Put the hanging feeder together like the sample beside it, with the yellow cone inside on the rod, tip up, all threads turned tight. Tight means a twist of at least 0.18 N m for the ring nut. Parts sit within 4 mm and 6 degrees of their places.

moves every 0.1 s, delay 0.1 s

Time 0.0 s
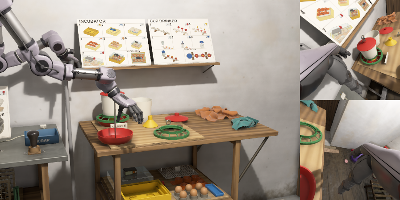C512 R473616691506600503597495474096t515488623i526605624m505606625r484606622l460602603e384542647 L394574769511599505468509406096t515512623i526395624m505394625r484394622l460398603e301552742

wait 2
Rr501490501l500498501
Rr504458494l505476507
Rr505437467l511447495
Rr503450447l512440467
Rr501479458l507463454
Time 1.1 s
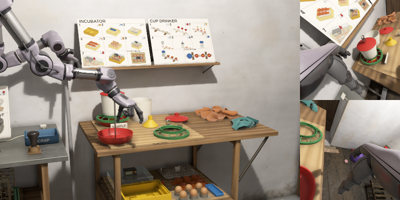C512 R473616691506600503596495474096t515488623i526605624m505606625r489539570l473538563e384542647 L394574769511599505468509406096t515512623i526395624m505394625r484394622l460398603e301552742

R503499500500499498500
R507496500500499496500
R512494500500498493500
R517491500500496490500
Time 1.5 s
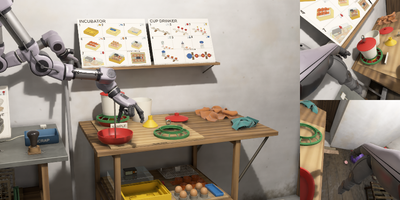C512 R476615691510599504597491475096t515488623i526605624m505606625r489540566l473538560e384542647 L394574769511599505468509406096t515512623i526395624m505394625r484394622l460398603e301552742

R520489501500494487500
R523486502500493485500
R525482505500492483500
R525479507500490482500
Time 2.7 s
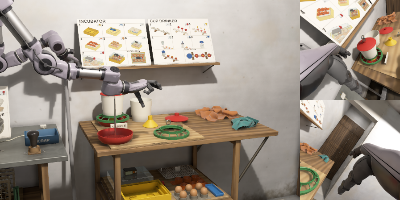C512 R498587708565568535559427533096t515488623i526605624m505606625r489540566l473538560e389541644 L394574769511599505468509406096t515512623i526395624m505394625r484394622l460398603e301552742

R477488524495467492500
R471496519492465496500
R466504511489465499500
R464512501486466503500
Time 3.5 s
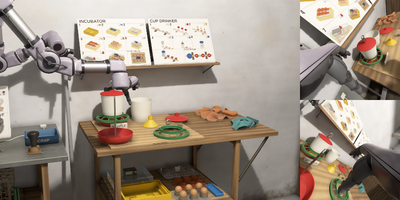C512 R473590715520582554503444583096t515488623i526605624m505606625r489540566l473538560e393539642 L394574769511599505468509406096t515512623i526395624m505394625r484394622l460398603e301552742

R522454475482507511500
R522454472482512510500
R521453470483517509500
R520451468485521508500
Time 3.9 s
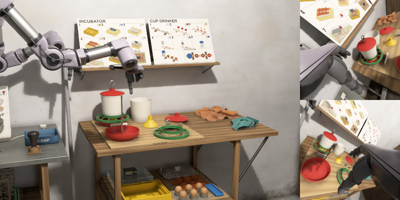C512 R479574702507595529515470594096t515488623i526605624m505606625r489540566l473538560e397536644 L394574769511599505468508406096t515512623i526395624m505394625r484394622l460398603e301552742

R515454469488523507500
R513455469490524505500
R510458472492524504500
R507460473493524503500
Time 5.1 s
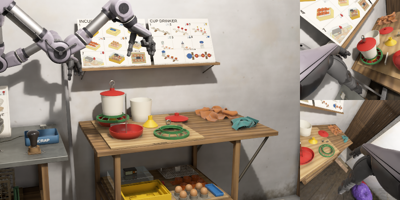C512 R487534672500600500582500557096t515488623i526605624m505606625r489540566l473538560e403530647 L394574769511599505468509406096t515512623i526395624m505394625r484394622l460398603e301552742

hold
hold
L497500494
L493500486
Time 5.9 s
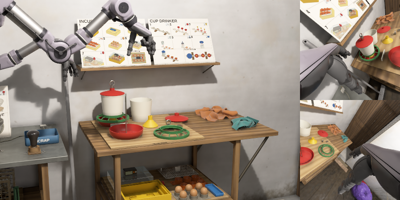C512 R487534672500600500582500557096t515488623i526605624m505606625r489540566l473538560e403530647 L389574758511599505468508406096t515512623i526395624m505394625r484394622l460398603e297553727

L490500479
L493500486
L497500493
hold
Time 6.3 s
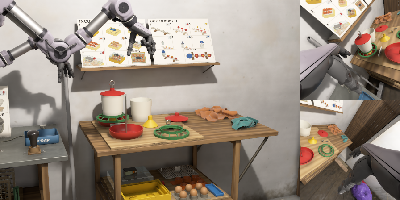C512 R487534672500600500582500557096t515488623i526605624m505606625r489540566l473538560e403530647 L385574750511599505468509406096t515512623i526395624m505394625r484394622l460398603e294551706

hold
hold
B500499501
B499497503
B499493507
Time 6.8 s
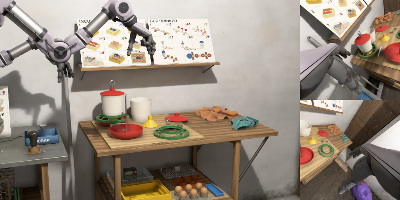C512 R487534672500600500582500557096t515488623i526605624m505606625r489540566l473538560e403530647 L385574750511599505468509406096t515512623i526395624m505394625r484394622l460398603e293551705

B499489511
B498485515
B497481519
B497478523
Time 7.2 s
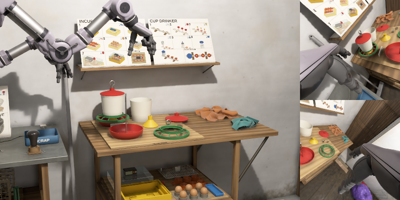C512 R488534673500600500581500559096t515488623i526605624m505606625r489540566l473538560e404530646 L384574748511599506471509405096t515512623i526395624m505394625r484394622l460398603e293551700

L500500500 B497474526
B496470530
B496467533
B495463538
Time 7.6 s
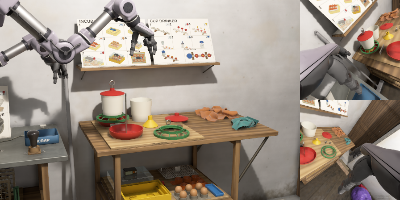C512 R490534675500600500576500565096t515488623i526605624m505606625r489540566l473538560e408530641 L380574741511599506478509403096t515512623i526395624m505394625r484394622l460398603e293551687

B495460541
B495457543
B495454547
B495451550
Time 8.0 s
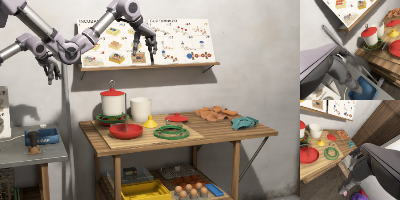C512 R491534679500600500567500574096t515488623i526605624m505606625r489540566l473538560e415530635 L374574731510599508490509401096t515512623i526395624m505394625r484394622l460398603e295551667

B495448554
B494444557
B494442559
B494441560
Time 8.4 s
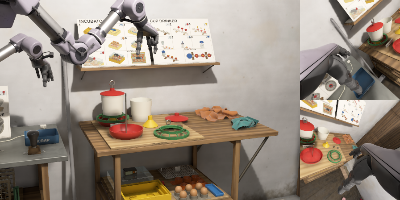C512 R493534684500600500555500584096t515488623i526605624m505606625r489540566l473538560e425530629 L369574717509599509506508401096t515512623i526395624m505394625r484394622l460398603e301551641

R500500501 B494437564
B494436564
B494434566
B494431569
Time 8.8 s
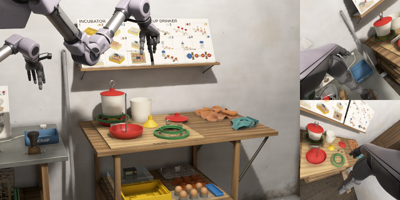C512 R495534690500600500538500592096t515488623i526605624m505606625r489540566l473538560e437530623 L367574700507599510524508403096t515512623i526395624m505394625r484394622l460398603e314551612

B494429573
B494428574
B493427574
B493425575
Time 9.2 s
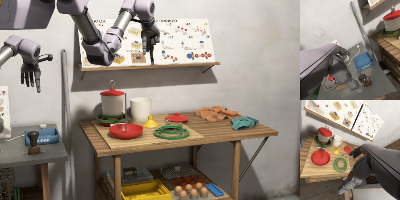C512 R495534698500600500518500598096t515488623i526605624m505606625r489540566l473538560e453530620 L367574680504599512544508411096t515512623i526395624m505394625r484394622l460398603e334551583

B494425575
L500500501 B494423578
B494425577
B493424577
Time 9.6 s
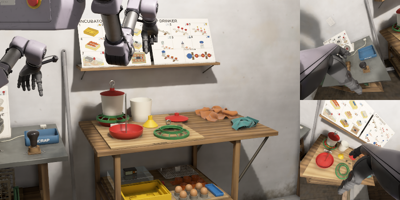C512 R493534705500600500495500600096t515488623i526605624m505606625r489540566l473538560e470530620 L374574659502599512563508423096t515512623i526395624m505394625r484394622l460398603e363551557

B493422579
B494424577
B494423579
B494423578
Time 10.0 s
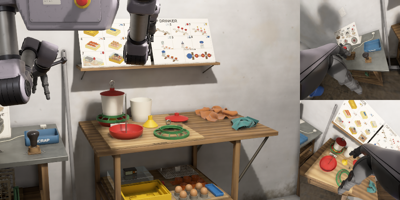C512 R489534712500600500472500596096t515488623i526605624m505606625r489540566l473538560e487530624 L384574639499599512579508440096t515512623i526395624m505394625r484394622l460398603e397551538

B493424577
B493426575
B494426575
B494427574
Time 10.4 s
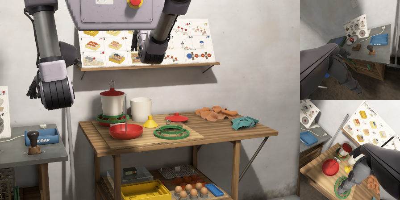C512 R484534719500600500448500586096t515488623i526605624m505606625r489540566l473538560e505530634 L400574621496599512592508462096t515512623i526395624m505394625r484394622l460398603e444551526

B494428572
B493431570
B494433569
B494435566
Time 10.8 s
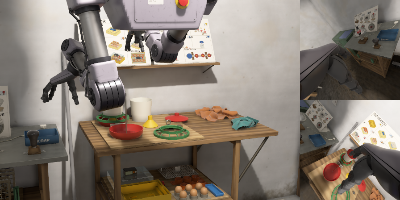C512 R479534723500600500433500574096t515488623i526605624m505606625r489540566l473538560e514530642 L415574611494599511598508480096t515512623i526395624m505394625r484394622l460398603e472551526

B494436565
B494438563
B494440561
B494443558
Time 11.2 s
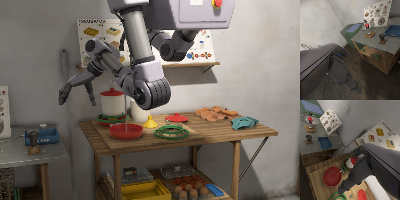C512 R473534726500600500420500560096t515488623i526605624m505606625r489540566l473538560e523530654 L432574604492599509600508500096t515512623i526395624m505394625r484394622l460398603e504551531

B494446554
B494448553
B495452548
B495455546
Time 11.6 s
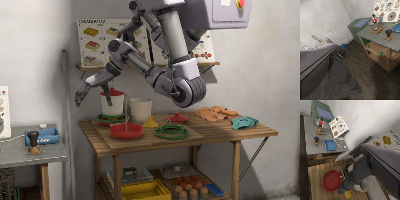C512 R468534728501600500411500546096t515488623i526605624m505606625r489540566l473538560e529530665 L448574601490599508598508516096t515512623i526395624m505394625r484394622l460398603e530551541

B495458543
B495461540
B496464537
B496468533
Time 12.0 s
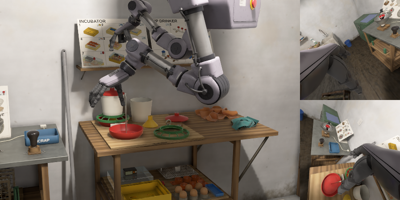C512 R463534728500600500406500533096t515488623i526605624m505606625r489540566l473538560e532530674 L460574599489599506595508529096t515512623i526395624m505394625r484394622l460398603e550551551

B496471529
B497475525
B497478522
B498483518
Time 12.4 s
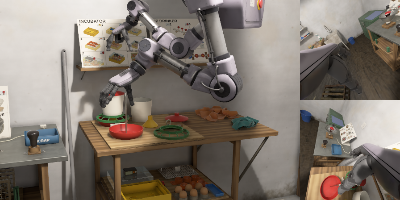C512 R460534728500600500403500525096t515488623i526605624m505606625r489540566l473538560e534530680 L469574600489599505592508538096t515512623i526395624m505394625r484394622l460398603e562551560

B498486514
B500492510
B502497506
hold
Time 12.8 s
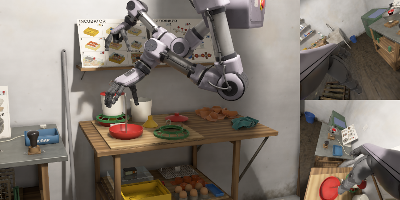C512 R458534728500600500402500521096t515488623i526605624m505606625r489540566l473538560e534530684 L472574600489599505591508542096t515512623i526395624m505394625r484394622l460398603e568551564

hold
hold
hold
hold
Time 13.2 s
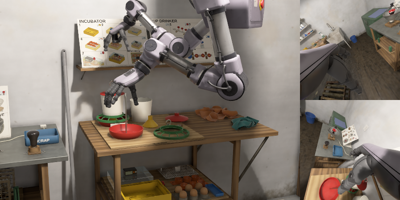C512 R457534727500600500402500520096t515488623i526605624m505606625r489540566l473538560e533530684 L472574600489599504590509542096t515512623i526395624m505394625r484394622l460398603e568551565

R500501500 L500501500
R500505500e500505500 L500505500e500505500
R500511500e500511500 L500511500e500511500
R500516500e500516500 L500516500e500517500
R500520500e500520500 L500520500e500520500
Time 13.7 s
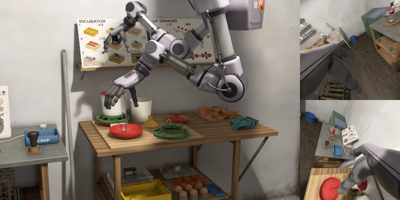C512 R457536727500600500402500520096t515488623i526605624m505606625r489540566l473538560e534532684 L472577600489599504590509542096t515512623i526395624m505394625r484394622l460398603e568553565

R500524500e501523499 L500524500e501521499
R500526500e502524499 L500526500e501521498
R500523500e501522500 L500523500e501520499
R500520500e500520500 L500520500e500520500
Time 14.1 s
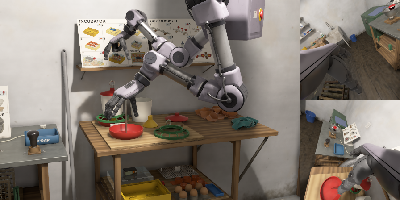C512 R457548727500600500402500520096t515488623i526605624m505606625r489540566l473538560e534543683 L472588600489599504590509542096t515512623i526395624m505394625r484394622l460398603e568564564

R500520500e500520500 L500520500e500520500
R500520500e500520500 L500520500e500520500
R500520500e500520500 L500520500e500520500
R500519500e500520500 L500519500e500520500
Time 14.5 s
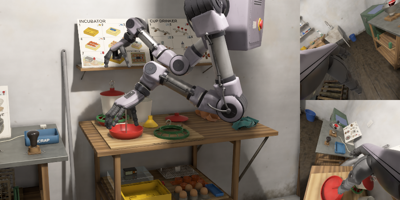C512 R457555727500600500402500520096t515488623i526605624m505606625r489540566l473538560e534550683 L472596600489599504590509542096t515512623i526395624m505394625r484394622l460398603e568570564

R500520500e500520500 L500520500e500521500
R500520500e499520500 L500520500e500521500
R500521500e500521500 L500521500e500521500
R500520500e500520500 L500520500e500521500
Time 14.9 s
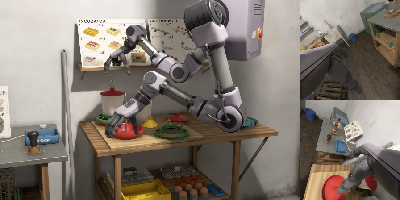C512 R457564727500600500402500520096t515488623i526605624m505606625r489540566l473538560e534559683 L472604600489599504590509542096t515512623i526395624m505394625r484394622l460398603e568579564

R500520500e500521500 L500520500e500521500
R500521500e500521500 L500521500e500521500
R500521500e500521500 L500521500e500521500
R500522500e500521500 L500522500e500522500
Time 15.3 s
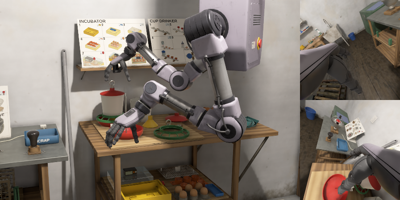C512 R457573727500600500402500520096t515488623i526605624m505606625r489540566l473538560e534568683 L472613600488599505590509542096t515512623i526395624m505394625r484394622l460398603e568588564

R500521500e500521500 L500521500e500521500
R500519500e499520500 L500519500e500520501
R500516500e498519501 L500516500e499521502
R500511500e497515501 L500511500e499518502
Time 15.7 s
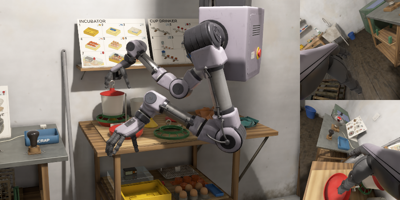C512 R457583727500600500402500520096t515488623i526605624m505606625r489540566l473538560e534579684 L472623600489599504590509542096t515512623i526395624m505394625r484394622l460398603e568599564

hold
hold
hold
hold
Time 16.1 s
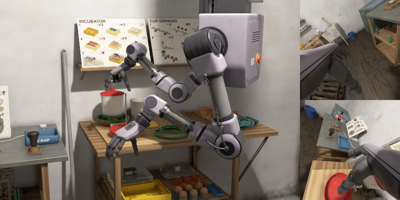C512 R457584728500600500402500520096t515488623i526605624m505606625r489540566l473538560e533580684 L472625600488599505590509542096t515512623i526395624m505394625r484394622l460398603e568602565

hold
R495501502t500501500i500499500m500499500 L500501500
R490501503500499500500t500504501i500496501m500496500
R488501503500498500500t500507501i499493501m500492500
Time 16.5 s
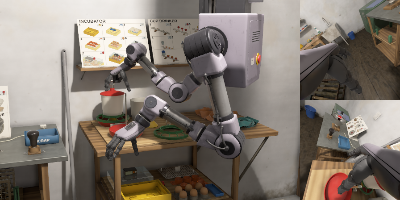C512 R456585728500600500402500520096t515488623i526605625m505606625r489540566l473538560e533580684 L472625600489599504590509542096t515512623i526395624m505394625r484394622l460398603e568602565

R490501503t500509501i499491501m500490500
Rt500510500i499490500m500490500
Rt500510500i499490500m500490500
Rt500511500i499490500m500489500
